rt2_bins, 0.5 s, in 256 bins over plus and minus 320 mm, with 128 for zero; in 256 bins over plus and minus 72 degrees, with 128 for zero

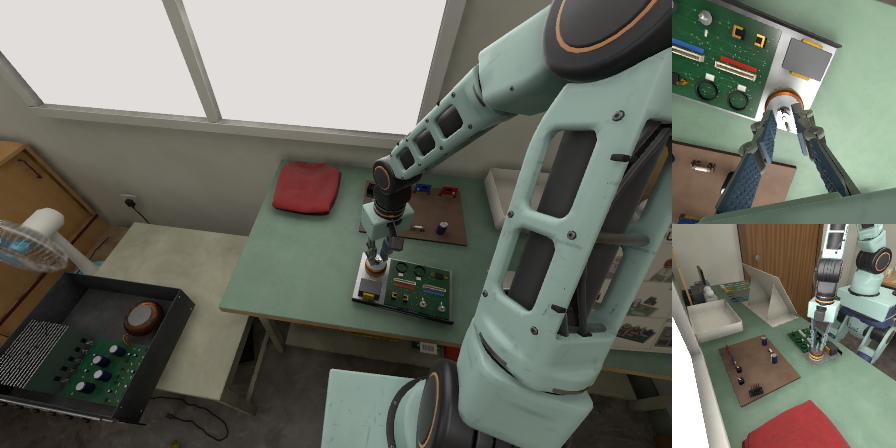R 400 79 75, 0 1 -100, -45 89 0, 24. Base. Camera -5 143 696, 62 7 -78, 11 -99 0

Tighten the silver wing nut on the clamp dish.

0 127 130 136 128 129 128 254 128 128 128
